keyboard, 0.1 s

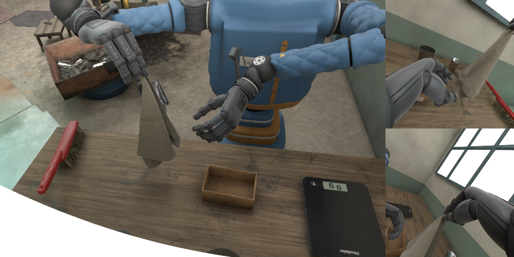R -122 316 480, 47 78 -42, 50 -62 -60, 0, tips 16 42 124, 24 52 125, 6 49 126, -13 48 121. L -3 503 521, -87 50 -3, -4 0 100, 34, tips 17 -22 123, 26 -72 124, 6 -72 125, -15 -72 121. Camera 1478, -3 71 71, 100 4 0

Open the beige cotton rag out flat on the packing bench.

R> a1 k2 q3 l1
